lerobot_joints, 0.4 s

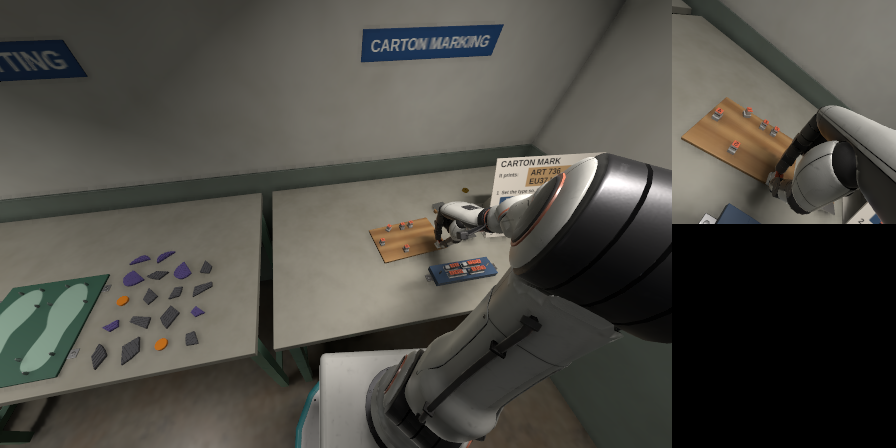R joints 42 5 126 47 43 -108, 501 -223 108, 5 1 -100, 98 17 5, 0, tips 21 51 176, 23 80 178, 9 63 90, -14 60 80, -31 59 72. Torso joints 463. Base. Camera 20 152 729, 67 -3 -74, -5 -100 0
{"j1.pos": 42.2, "j2.pos": 5.0, "j3.pos": 126.3, "j4.pos": 47.2, "j5.pos": 42.9, "j6.pos": -108.0, "grip.pos": 0, "thumb_x.pos": 21.4, "thumb_y.pos": 50.6, "thumb_z.pos": 176.0, "index_x.pos": 22.9, "index_y.pos": 79.7, "index_z.pos": 177.9, "middle_x.pos": 9.3, "middle_y.pos": 63.1, "middle_z.pos": 89.5, "ring_x.pos": -14.0, "ring_y.pos": 59.8, "ring_z.pos": 80.0, "little_x.pos": -31.0, "little_y.pos": 59.4, "little_z.pos": 72.5, "t1.pos": 463.2, "forward.pos": 0.0, "left.pos": 0.0, "turn_left.pos": 0.0}

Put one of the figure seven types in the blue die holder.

{"j1.pos": 56.0, "j2.pos": 8.8, "j3.pos": 123.5, "j4.pos": 44.3, "j5.pos": 48.7, "j6.pos": -116.1, "grip.pos": 0, "thumb_x.pos": 22.4, "thumb_y.pos": 60.4, "thumb_z.pos": 173.3, "index_x.pos": 24.8, "index_y.pos": 70.3, "index_z.pos": 175.0, "middle_x.pos": 9.2, "middle_y.pos": 63.5, "middle_z.pos": 89.0, "ring_x.pos": -14.6, "ring_y.pos": 60.9, "ring_z.pos": 79.5, "little_x.pos": -30.3, "little_y.pos": 59.1, "little_z.pos": 72.7, "t1.pos": 463.2, "forward.pos": 0.0, "left.pos": -0.1, "turn_left.pos": 0.0}
